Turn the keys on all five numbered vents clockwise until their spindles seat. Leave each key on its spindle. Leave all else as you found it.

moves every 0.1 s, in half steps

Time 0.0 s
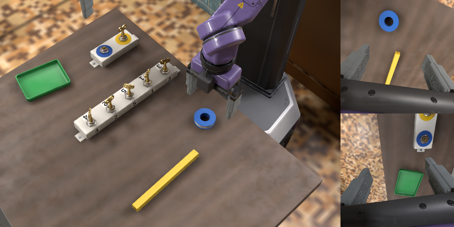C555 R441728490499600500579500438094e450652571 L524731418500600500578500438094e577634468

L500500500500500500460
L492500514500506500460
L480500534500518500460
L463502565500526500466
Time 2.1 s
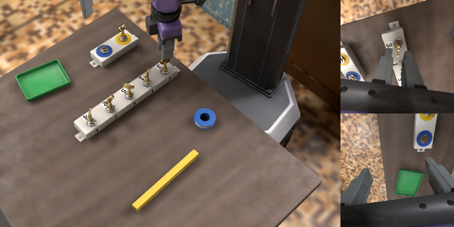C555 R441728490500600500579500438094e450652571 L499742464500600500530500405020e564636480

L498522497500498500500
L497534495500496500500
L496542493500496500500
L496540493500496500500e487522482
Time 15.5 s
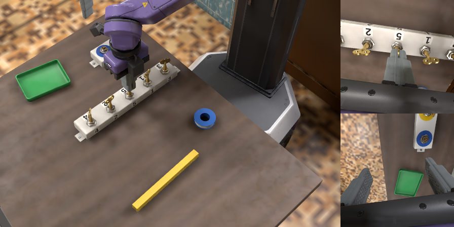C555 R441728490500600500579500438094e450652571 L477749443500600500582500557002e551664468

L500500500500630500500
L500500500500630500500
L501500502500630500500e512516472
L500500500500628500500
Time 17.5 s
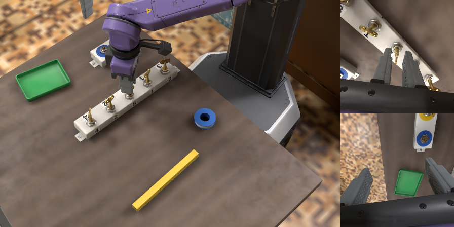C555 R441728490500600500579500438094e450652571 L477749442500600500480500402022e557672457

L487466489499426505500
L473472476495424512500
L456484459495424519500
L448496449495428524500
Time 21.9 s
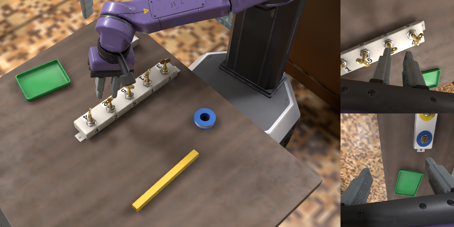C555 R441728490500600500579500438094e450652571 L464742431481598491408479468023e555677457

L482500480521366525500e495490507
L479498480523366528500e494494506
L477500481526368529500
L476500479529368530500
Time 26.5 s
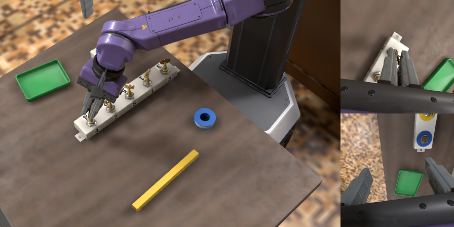C555 R441728490499600500579500438094e450652571 L454749422464591480413475542009e553685458

L500498500519452510540
L500486500523444512540
L501468502520450511540
L507446505515460510540
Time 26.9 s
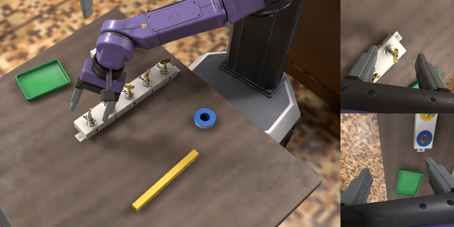C555 R441728490500600500579500438094e450652571 L454748422465591481407467515067e553683459

L517428509513466506512
L535416517513474502500
L553414528514478497500e551424473
L570422538514482492500
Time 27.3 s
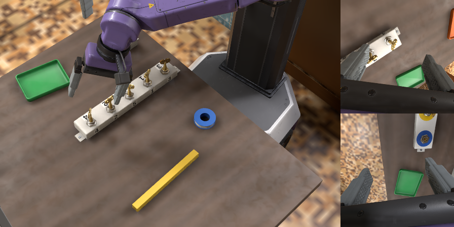C555 R441728490500600500579500438094e450652571 L460733425466592481407464490094e559670455

L578434543513484490500
L570454538508488491500
L555472531507492492500
L532488519
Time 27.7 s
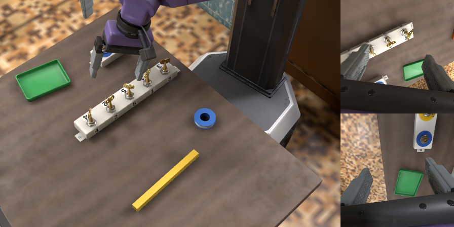C555 R441728490500600500579500438094e450652571 L472723432471594484407468480094e570658452

hold
hold
hold
hold
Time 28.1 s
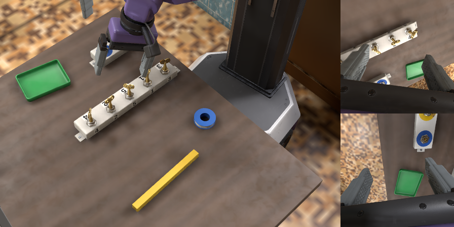C555 R441728490500600500579500438094e450652571 L474723432473595485407470480094e571657451

hold
hold
hold
hold
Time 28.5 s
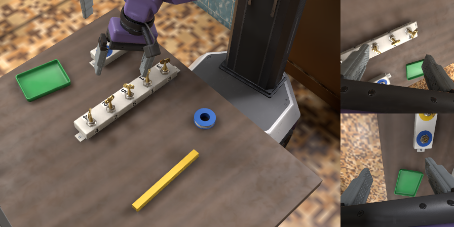C555 R441728490500600500579500438094e450652571 L474723433473595485407470480094e571657451

hold
hold
hold
hold
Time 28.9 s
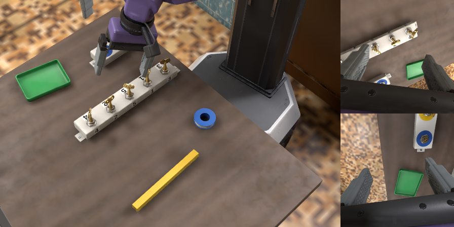C555 R441728490500600500579500438094e450652571 L474723433473595485407470480094e571657451

done
